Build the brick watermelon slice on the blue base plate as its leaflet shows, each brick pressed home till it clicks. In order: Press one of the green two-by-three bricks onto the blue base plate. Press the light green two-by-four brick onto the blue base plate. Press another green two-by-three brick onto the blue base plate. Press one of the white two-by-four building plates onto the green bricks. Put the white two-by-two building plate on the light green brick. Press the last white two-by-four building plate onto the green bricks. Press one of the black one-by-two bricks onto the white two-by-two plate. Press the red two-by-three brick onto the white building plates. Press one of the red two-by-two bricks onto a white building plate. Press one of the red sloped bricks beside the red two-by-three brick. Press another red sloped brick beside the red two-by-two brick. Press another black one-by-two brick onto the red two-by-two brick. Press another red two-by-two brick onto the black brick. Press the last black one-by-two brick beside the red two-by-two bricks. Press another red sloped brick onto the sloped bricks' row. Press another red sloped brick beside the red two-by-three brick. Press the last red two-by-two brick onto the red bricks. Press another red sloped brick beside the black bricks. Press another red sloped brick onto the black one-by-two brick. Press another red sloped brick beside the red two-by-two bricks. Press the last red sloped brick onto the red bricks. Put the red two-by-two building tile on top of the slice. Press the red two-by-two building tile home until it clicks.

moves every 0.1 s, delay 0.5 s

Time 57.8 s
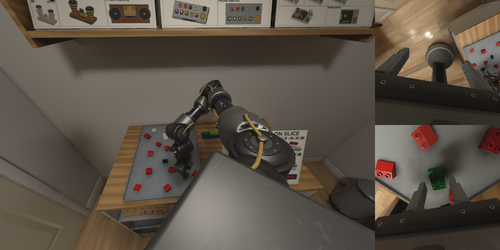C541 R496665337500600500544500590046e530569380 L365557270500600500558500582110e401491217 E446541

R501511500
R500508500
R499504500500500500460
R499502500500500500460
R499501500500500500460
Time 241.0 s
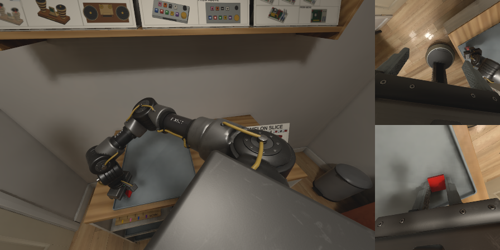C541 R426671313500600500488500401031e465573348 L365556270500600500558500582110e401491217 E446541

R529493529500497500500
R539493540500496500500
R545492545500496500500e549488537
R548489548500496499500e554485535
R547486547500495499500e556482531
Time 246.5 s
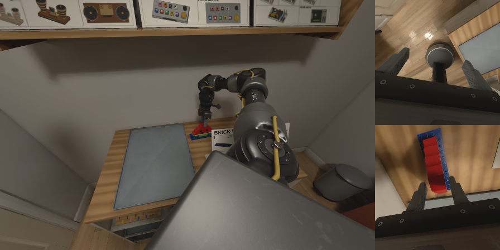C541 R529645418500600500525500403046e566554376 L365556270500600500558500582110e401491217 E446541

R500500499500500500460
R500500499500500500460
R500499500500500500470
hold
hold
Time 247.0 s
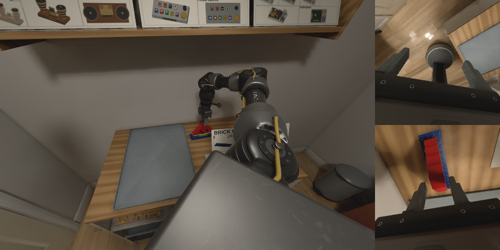C541 R529643418500600500525500403046e567554376 L365556270500600500558500582110e401491217 E446541

R500501499
R500503499
R500506500
R500509500
R500510500
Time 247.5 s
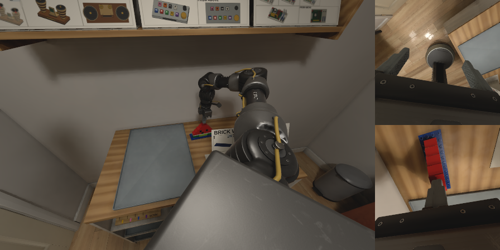C541 R529643418500600500525500403000e567554376 L365556270500600500558500582110e401491217 E446541

R500509500
hold
hold
hold
R500504499
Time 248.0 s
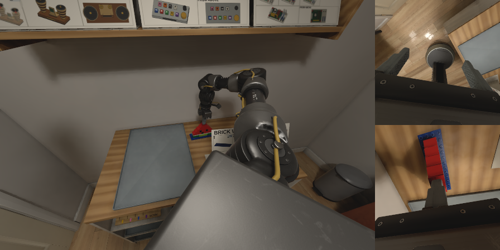C541 R529645418500600500525500403000e566555376 L365556270500600500558500582110e401491217 E446541

R500498498
R500493499
R500488499500499501500
R500484496500497501500
R499483491500494500500
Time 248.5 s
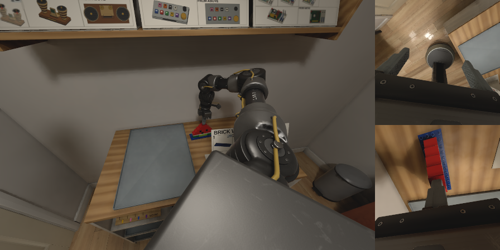C541 R529645419500600501525501403000e566555377 L365556270500600500558500582110e401491218 E446541

R495489483500486500500
R492497473500478500540
R491500467500472499540
R491501465500471500540
R492501469499475500540
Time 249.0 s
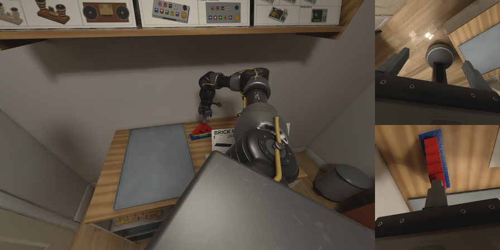C541 R529640417500600500528500404000e569553375 L365556270500600500558500582110e401491217 E446541

R495502475499480500540
R496502485499488500540
R498501493500494500540
R499500498500498500533
hold
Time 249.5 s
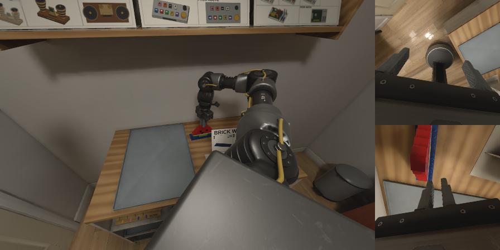C541 R525639402500600501566501425031e575555372 L365556270500600500558500582110e401491217 E446541

hold
hold
R497500498
R493500496
R484497490e489494504
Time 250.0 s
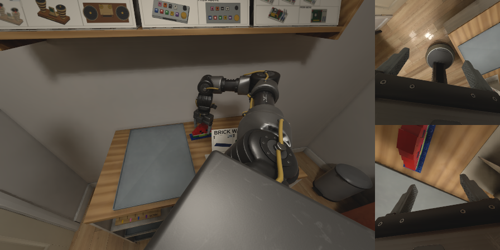C541 R523639396500600500578500437100e576555372 L365556270500600500558500582110e401491217 E446541

R474494484e482489507
R464490478
R459486474
R459486474
R463489477
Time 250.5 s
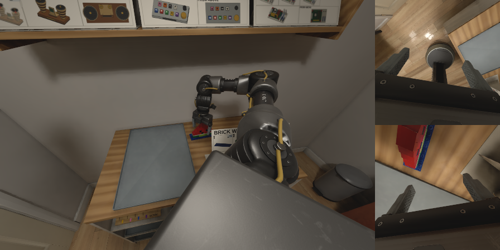C541 R520639394500600500577500437100e573554373 L365556270500600500558500582110e401491217 E446541

R471493482
R479496486
R488498492
R495499497
R499500499
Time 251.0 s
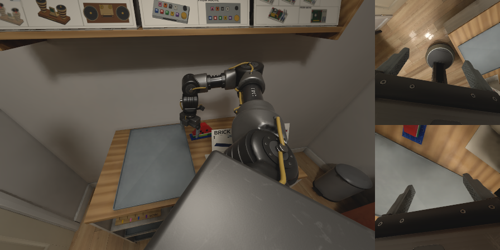C541 R500633382500600501577500437100e557547378 L365556270500600500558500582110e401491217 E446541

hold
R500500500
hold
hold
hold
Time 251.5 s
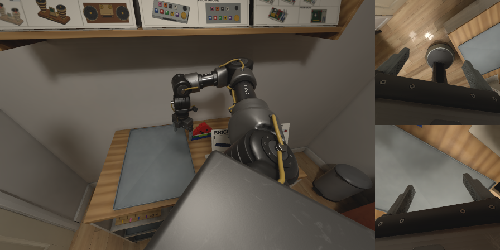C541 R494632378500600500577500437100e551546379 L365556270500600500558500582110e401491217 E446541

hold
hold
hold
hold
hold
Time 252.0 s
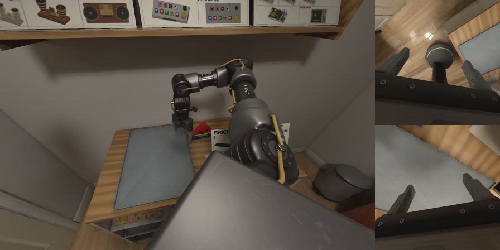C541 R494632378500600500577500437100e551546379 L365556270500600500558500582110e401491217 E446541

hold
hold
hold
hold
hold
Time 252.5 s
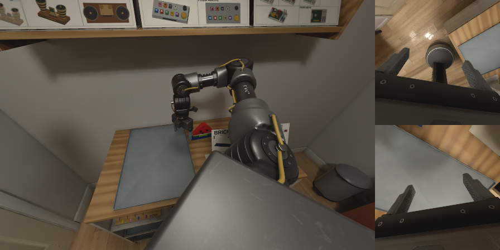C541 R494632378500600500577500437100e551546379 L365556270500600500558500582110e401491217 E446541

done
